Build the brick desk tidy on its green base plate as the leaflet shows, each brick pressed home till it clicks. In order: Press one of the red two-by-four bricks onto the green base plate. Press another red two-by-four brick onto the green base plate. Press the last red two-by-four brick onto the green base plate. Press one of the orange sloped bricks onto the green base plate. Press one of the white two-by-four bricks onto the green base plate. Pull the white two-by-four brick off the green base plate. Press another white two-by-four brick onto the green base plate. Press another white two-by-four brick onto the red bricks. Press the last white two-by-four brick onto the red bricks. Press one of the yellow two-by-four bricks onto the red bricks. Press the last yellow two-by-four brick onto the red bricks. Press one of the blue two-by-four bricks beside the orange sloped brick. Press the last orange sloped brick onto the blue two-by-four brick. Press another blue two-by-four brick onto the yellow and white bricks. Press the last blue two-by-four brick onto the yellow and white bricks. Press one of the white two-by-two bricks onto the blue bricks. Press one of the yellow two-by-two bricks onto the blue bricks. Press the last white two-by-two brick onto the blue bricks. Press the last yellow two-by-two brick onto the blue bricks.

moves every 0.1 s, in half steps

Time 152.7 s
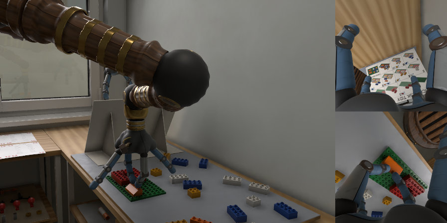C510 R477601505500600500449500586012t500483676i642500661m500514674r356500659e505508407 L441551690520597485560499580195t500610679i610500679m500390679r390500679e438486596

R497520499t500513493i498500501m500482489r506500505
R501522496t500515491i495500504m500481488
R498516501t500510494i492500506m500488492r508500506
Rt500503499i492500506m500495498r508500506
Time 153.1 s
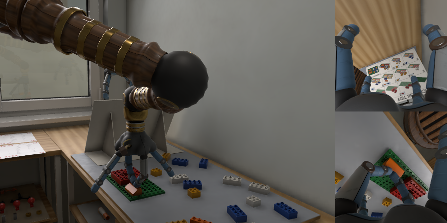C510 R477602505500600500449500586000t500490671i636500666m500506669r364500665e505509407 L441551690520597486560499580195t500610679i610500679m500390679r390500679e438486596

Rt500500501i492500506m500500501r508500505
R498510501t500499501i494500504m500502503r507500504
R498506501t500497502i500500499m500506504r499500500
R498500501503500501500t500491504i509500493m500514507r489500492
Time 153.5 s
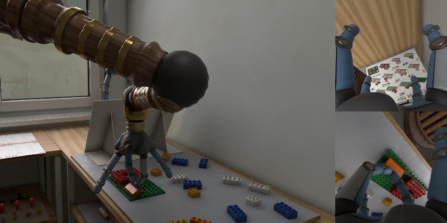C510 R477602505500600499449501586000t500489672i630500669m500508671r367500668e505508408 L441551690520597485560500580195t500610679i610500679m500390679r390500679e438486597

R498494501t500484507i514500490m500518508r485500488
R499486498t500484506i513500490m500519508r493500494
R497484499t500486506m500519508
R497486499t500497504m500505504r492500493
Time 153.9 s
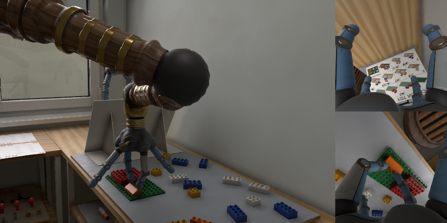C510 R477599505500600500449500586035t500473679i645500659m500528679r362500664e505507407 L441551690520597485560500580195t500610679i610500679m500390679r390500679e438486597

R496488501t500506499i501500499m500494498r493500494
R497492503t500517492i495500504m500477488r497500497
R497498503t500503499i501500499m500495499r495500496
R498502501t500505497i498500501m500492496r498500498
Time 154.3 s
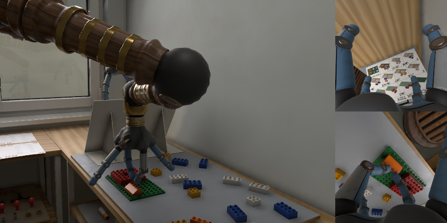C510 R477598506500600500449500586012t500483676i644500659m500515675r359500662e505507408 L441551690520597485560499580195t500610679i610500679m500390679r390500679e438486596

R497504499t500494504i503500497m500508505r494500495
R497506499t500502500i500500501m500497499r497500497
R499514498t500508496i496500504m500488494r501500500
R499520498t500497502i501500499m500504503r496500496
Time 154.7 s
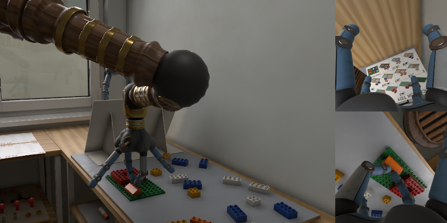C510 R477601506500600500449500586002t500488674i642500661m500509673r361500664e505508408 L441551690520597485560499580195t500610679i610500679m500390679r390500679e438486596

R497524499t500494503r497500497
R497526499t500491505m500513507r497500497e499508509
R497530499t500490506m500515508r497500497
Rt500488507m500518509r497500497
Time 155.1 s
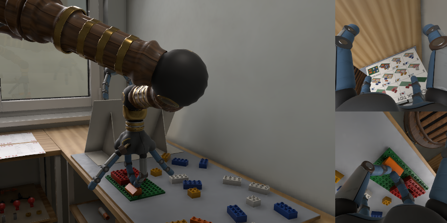C510 R477601505501600500449500586000t500488673i645500658m500508672r363500665e505508408 L441551690520597486560499580195t500610679i610500679m500390679r390500679e438486596

Rt500485508m500521510r495500496
Rt500483509m500524511
R499524503t500478510m500530512
R499518503t500474510m500535513r495500496
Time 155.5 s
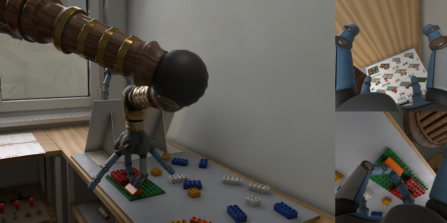C510 R477602506500600500449500586004t500486674i646500657m500509671r358500661e505508408 L441551690520597485560499580195t500610679i610500679m500390679r390500679e438486597

R498508501t500472511m500538514r495500496
R499500498t500473510m500539514
R501490496t500475509m500532511
R505472496t500477508m500529510r498500498
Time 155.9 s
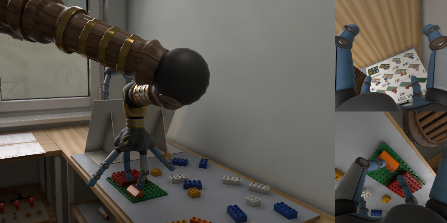C510 R477599506500600500449500586059t500463683i646500657m500542684r356500659e506507408 L441551690520597485560500580195t500610679i610500679m500390679r390500679e438486597

R517456500500496500500t500489503m500499500
R553454513500488500500t500504499m500485496
R590464526500478500500t500510495m500485494
R613482532500474500500t500506495m500497495
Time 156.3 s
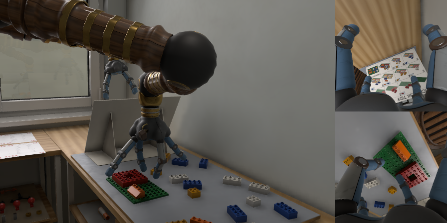C510 R492590510500600500439500580048t500464681i646500657m500532680r356500659e508499409 L441551690520597486560499580195t500610679i610500679m500390679r390500679e438486596

R621496536500472500500t500496497m500508498e516468533
R623502535502472499500t500489499m500514500e515472537
R622500533501474497500m500511500e512482540
R621500531501474497500e511490549
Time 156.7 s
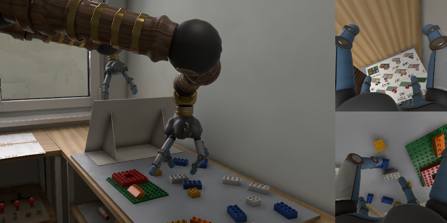C510 R519591518499600500424500565070t500455679i646500657m500545679r356500659e512493416 L441551690520597486560499580195t500610679i610500679m500390679r390500679e438486596

R620502534501472497500e510490552
R622504533501472497500e508496559
R622506533501472497500e506504570
R620510534501474497500e502510578
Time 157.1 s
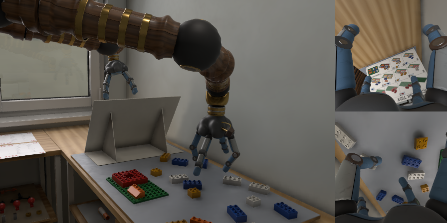C510 R547592525498600500412499547072t500454679i646500657m500546679r356500659e513492429 L441551690520597486560499580195t500610679i610500679m500390679r390500679e438486596

R611518531501476496500e498518584
R582530522501482496500e494524574
R549538512501488496500e492526556
R521526505501494496500
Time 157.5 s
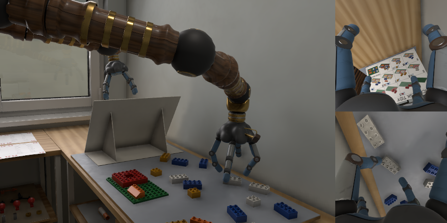C510 R563598530499600500406499535072t500454679i646500657m500546679r356500659e513495443 L441551690520597486560499580195t500610679i610500679m500390679r390500679e438486596

hold
hold
R497500497
hold
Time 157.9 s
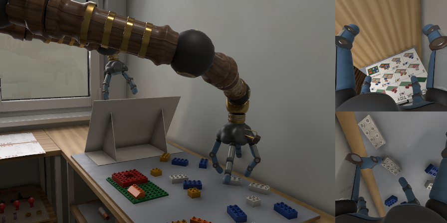C510 R563599530500600500406500535072t500454679i646500657m500546679r356500659e513496444 L441551690520597485560499580195t500610679i610500679m500390679r390500679e438486596

hold
R497500499
R496500499
hold
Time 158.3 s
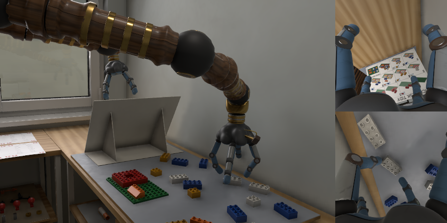C510 R563599530500600500406500535072t500454679i646500657m500546679r356500659e513496444 L441551690520597485560500580195t500610679i610500679m500390679r390500679e438486596

hold
hold
R497516497500496500500
R497532497500492500500
R497528497
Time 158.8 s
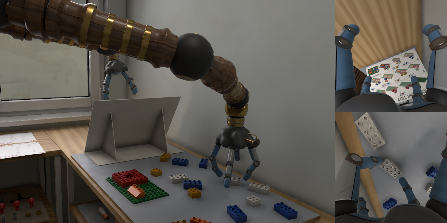C510 R563603530500600500405500532072t500454679i646500657m500546679r356500659e512498444 L441551690520597485560499580195t500610679i610500679m500390679r390500679e438486596

R499514498t500503500m500497500r498500498
Rt500506500m500495500
R497498499m500495500
Rt500506500m500495500
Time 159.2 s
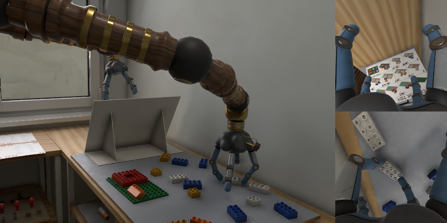C510 R563605530500600500405500532063t500459679i646500657m500542679r357500660e512500445 L441551690520597485560500580195t500610679i610500679m500390679r390500679e438486596

R497492499m500495500
R497474499t500505498i499500501m500492497r498500498
R492454496t500515493i496500504m500477490r501500501e506474494
R464442489500508500500t500522489i493500506m500467484r505500504e508466469
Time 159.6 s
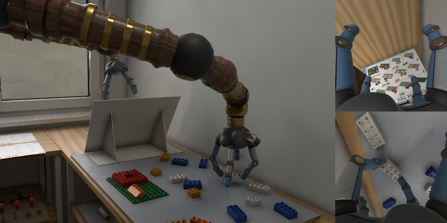C510 R562600530500600500405500532058t500462679i645500658m500540679r358500661e513496443 L441551690520597485560500580195t500610679i610500679m500390679r390500679e438486596

R430438482500518500500t500520490i492500506m500471486r508500506e507470449
R404456475501526502500t500521490i492500506m500469485r509500507e503480437
R390476471501530502500t500521490i492500506m500468484r508500506e500494445
R382490472499532503500t500522490i492500505m500467484r508500505e495504451
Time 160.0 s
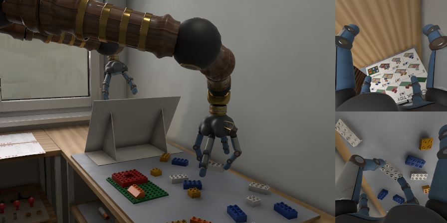C510 R543591525501600501413501549057t500463678i635500666m500539678r367500668e514491428 L441551690520597485560500580195t500610679i610500679m500390679r390500679e438486596

R381494470499532503500i492500505r504500503e494510458
R381498470499532503500i492500505r503500502e492512460
R381498470501532502500i492500505r504500502e492514467
R379502471499532503500i491500505r501500500e492518471
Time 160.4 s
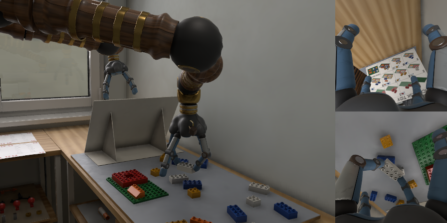C510 R517590519502600501427501569057t500463678i625500672m500539678r374500673e512492417 L441551690520597485560500580195t500610679i610500679m500390679r390500679e438486596

R379504471499530504500i492500504e489526476
R384508471499530503500e488534483
R391518473499528503500t500521490i496500502e488540489
R419528482499520503500
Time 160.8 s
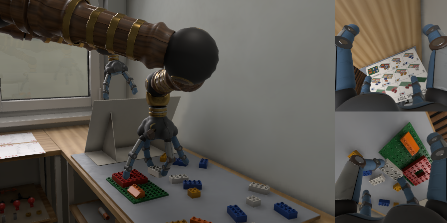C510 R492592512501600501445500584057t500463678i617500676m500539678r378500675e509498412 L441551690520597485560500580195t500610679i610500679m500390679r390500679e438486596

R452534490499512503500
R477522495
R492508496500502500500
hold
